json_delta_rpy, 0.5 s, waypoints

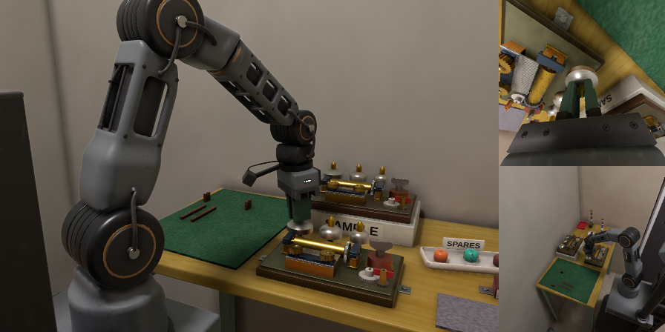R 437 -145 947, 7 -7 -100, 69 72 0, 12. Base. Camera -324 -426 1261, 86 45 -25, 46 -89 -1

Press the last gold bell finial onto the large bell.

{"arm": {"position": {"x": 0.0, "y": 0.0, "z": -1.1}, "rotation": {"roll": 0.0, "pitch": 0.3, "yaw": 0.0}, "grip": 0.29}}
